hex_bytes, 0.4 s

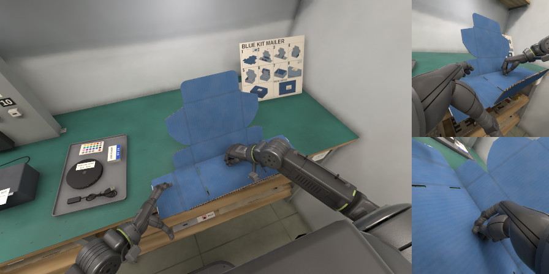R 91 590 365, -13 99 7, -76 -14 63, 0, tips 11 50 100, 19 37 100, 3 38 100, -10 41 100, -23 43 92. L -93 545 183, 79 58 22, 11 23 -97, 81, tips 15 30 92, 18 -110 89, 3 -111 90, -10 -112 88, -27 -105 69. Base. Head -20 50. Camera 1400, 0 77 64, 100 0 0

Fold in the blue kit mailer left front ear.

800800800800800800FFF8589B16E37CE71C79C82678B7C88067D17E68008008008008008008008008000007EC8007FB800800800800800800800800800800800800800800800800800
